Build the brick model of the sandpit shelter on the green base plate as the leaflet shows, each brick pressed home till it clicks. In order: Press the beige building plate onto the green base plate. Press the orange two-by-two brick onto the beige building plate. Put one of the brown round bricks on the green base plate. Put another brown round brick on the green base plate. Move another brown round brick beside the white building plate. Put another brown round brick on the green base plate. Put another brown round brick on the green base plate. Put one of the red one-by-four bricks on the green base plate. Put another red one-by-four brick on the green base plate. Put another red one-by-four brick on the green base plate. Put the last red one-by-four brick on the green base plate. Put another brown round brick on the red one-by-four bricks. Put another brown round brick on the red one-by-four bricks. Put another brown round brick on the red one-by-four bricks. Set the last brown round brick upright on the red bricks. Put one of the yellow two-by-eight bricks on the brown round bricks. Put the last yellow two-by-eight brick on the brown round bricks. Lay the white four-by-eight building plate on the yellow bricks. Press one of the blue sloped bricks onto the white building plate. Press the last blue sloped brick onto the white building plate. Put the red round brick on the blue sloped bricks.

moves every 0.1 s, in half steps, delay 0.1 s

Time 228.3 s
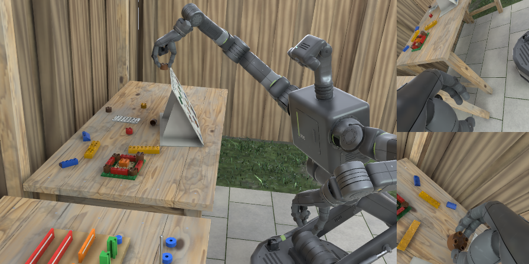C523 R471596635500600500400500500023t514526624i524565625m505563625r490543556l478542551e548585684 L584660466500600500554500416028t515475624i524432625m506432625r490460566l479461560e668607465

R471512396e470488418
R472522394e470492413
R471530396501498502500t504524492m500488495e473498416
R471540401e472510417
R472546402e474516418
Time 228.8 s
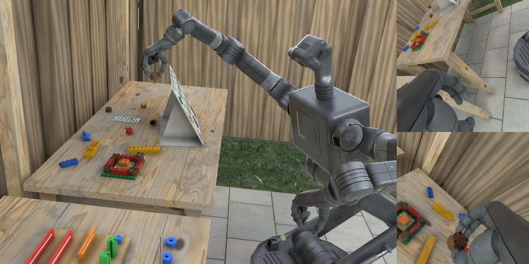C523 R464601610500600500400500498023t515526624i524565625m505563625r490543556l478542551e540583665 L584660466500600500554500416028t515475624i524432625m506432625r490460566l479461560e668607465

R474556409e475520419
R476560412498498501500
R477570418
R477576423
R479584429
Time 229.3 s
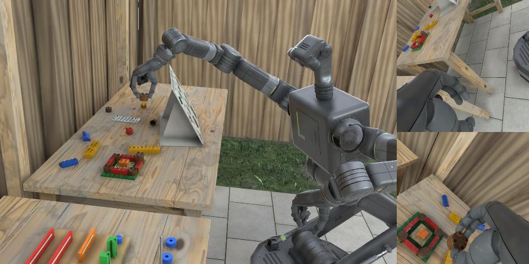C523 R457616588500600500400500497023t516526624i524565625m505563625r490543556l478542551e535588646 L584660466500600500554500416028t515475624i524432625m506432625r490460566l479461560e668607465

R483590436t501524492
R486596445e487544454
R487598454500498500500e490544459
R489602462
R492608470
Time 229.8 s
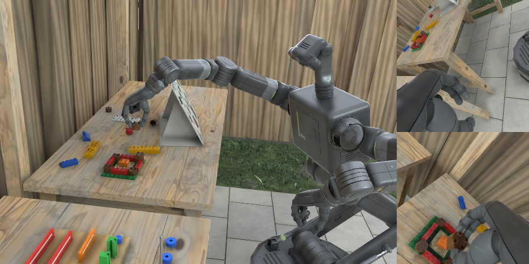C523 R453639573501600500400501497023t515526624i524565625m505563625r490543556l478542551e531598634 L584660466500600500554500416028t515475624i524432625m506432625r490460566l479461560e668607465

R495610475
R495608484
R498596489
R500578496e496536493
R502556499
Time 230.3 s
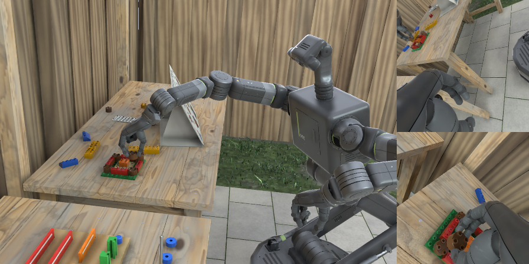C523 R451664568501600500400501496023t515526624i524565625m505563625r490543556l478542551e528612630 L584660466500600500554500416028t515475624i524432625m506432625r490460566l479461560e668607465

R501536502
R501516502
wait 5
R502496503
hold
hold
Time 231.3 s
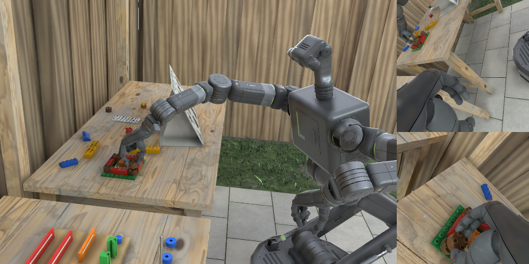C523 R451671568500600500400500496023t515526624i524565625m505563625r490543556l478542551e527615629 L584660466500600500554500416028t515475624i524432625m506432625r490460566l479461560e668607465

hold
R502502503499494503500
R503506505499490503500
R503508505
R502508503
R503508501
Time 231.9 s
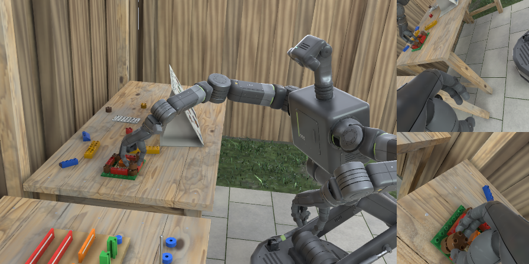C523 R451672568499600500400499492023t515526624i524565625m505563625r490543556l478542551e527616632 L584660466500600500554500416028t515475624i524432625m506432625r490460566l479461560e668607465

R501508502498500501500
R501510502
R502514503
R501520502
R501526502
